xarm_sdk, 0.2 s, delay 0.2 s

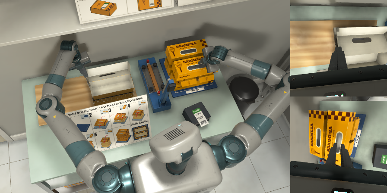R 639 -383 252, 42 1 -91, -91 -1 -42, 14. L 774 254 180, -1 -16 -99, 13 -98 16, 0. Base. Camera -165 203 1578, 45 -15 -88, -26 -97 3
right.set_servo_cartesian([638.8, -383.1, 251.7, -155.0, 0.2, -89.5])
right.set_gripper_position(92)
left.set_servo_cartesian([773.5, 253.6, 179.7, 170.6, 1.7, 7.0])
left.set_gripper_position(0)
base.move(0.0, 0.0, 0.0)

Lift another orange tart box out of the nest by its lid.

right.set_servo_cartesian([638.8, -383.6, 251.4, -154.9, 0.2, -89.5])
left.set_servo_cartesian([774.0, 249.9, 191.3, 170.2, 2.2, 7.0])
base.move(0.0, 0.1, 0.0)
